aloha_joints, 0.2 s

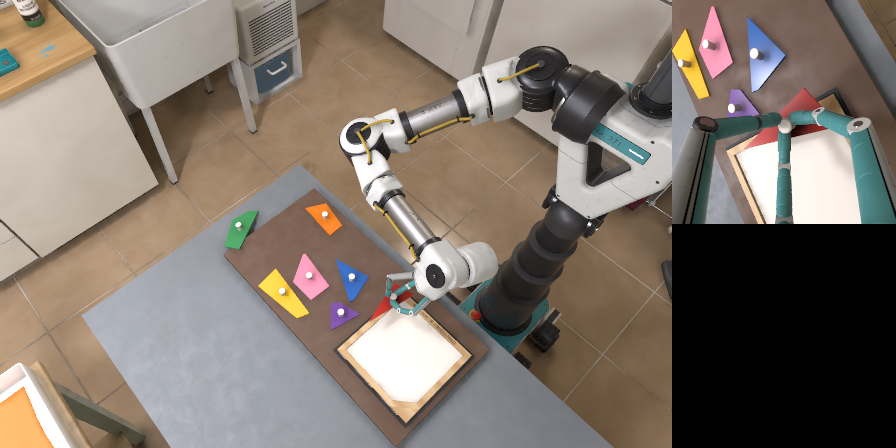R joints 64 37 -79 115 -131 114 134, 444 -178 96, 22 -42 -88, -39 79 -47, 10, tips 0 -9 199, 10 7 199, -11 7 199. Torso joints 432. Base. Camera 881 90 1233, -36 -38 -85, -73 69 0
[1.124, 0.642, -1.380, 2.009, -2.295, 1.995, 2.335, 0.06, 0.000, -0.009, 0.199, 0.010, 0.007, 0.199, -0.011, 0.007, 0.199, 0.432, 0.000, 0.000, 0.000]

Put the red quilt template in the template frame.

[1.156, 0.552, -1.443, 1.875, -2.226, 1.992, 2.532, 0.00, 0.000, -0.002, 0.196, -0.004, 0.000, 0.193, 0.004, 0.000, 0.193, 0.433, 0.000, 0.000, 0.000]
